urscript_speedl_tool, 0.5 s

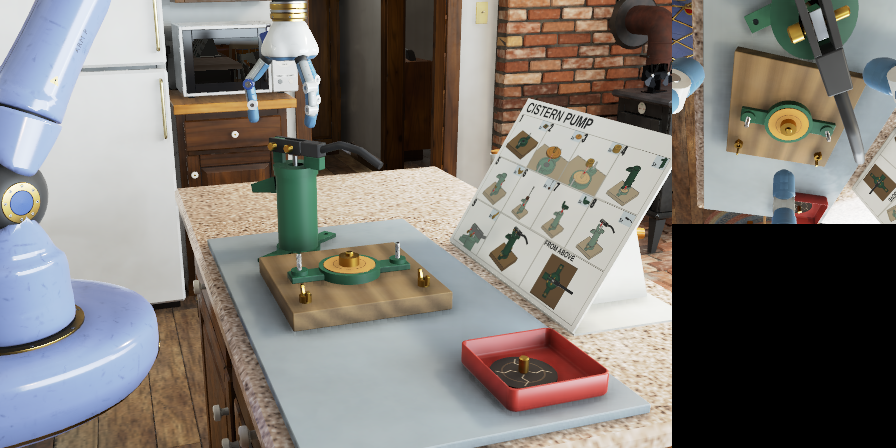R -76 199 1243, 0 100 -1, 100 0 -1, 109, tips 0 -63 147, 54 31 147, -54 31 147. Base. Camera 1377, 0 30 95, 100 2 0

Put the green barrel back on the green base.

speedl(in_tool([0.090, -0.003, 0.047, -0.01, 0.00, 0.08]), a=5)
rq_move(59)
set_thumb([0.000, 0.000, 0.000])
set_index([0.000, 0.000, 0.000])
set_middle([0.000, 0.000, 0.000])
set_base([0.000, 0.000, 0.000])
